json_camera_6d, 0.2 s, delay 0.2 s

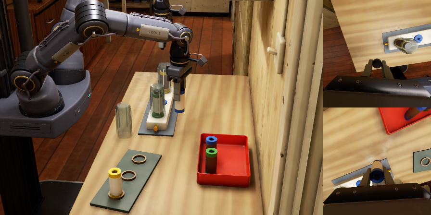R 64 -43 1601, 1 89 46, -43 42 -80, 33. L 5 -269 1898, 1 89 46, -38 43 -82, 26. Base. Camera 839, -1 -89 -46
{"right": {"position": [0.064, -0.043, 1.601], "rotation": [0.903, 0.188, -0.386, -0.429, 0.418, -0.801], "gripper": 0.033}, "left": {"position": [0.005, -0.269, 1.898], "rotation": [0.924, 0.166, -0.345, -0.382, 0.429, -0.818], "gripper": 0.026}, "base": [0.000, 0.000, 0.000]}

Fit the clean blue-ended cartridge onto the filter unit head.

{"right": {"position": [0.042, -0.098, 1.679], "rotation": [0.949, 0.134, -0.285, -0.315, 0.435, -0.844], "gripper": 0.000}, "left": {"position": [0.004, -0.269, 1.898], "rotation": [0.924, 0.166, -0.346, -0.383, 0.428, -0.819], "gripper": 0.000}, "base": [0.000, 0.000, 0.000]}
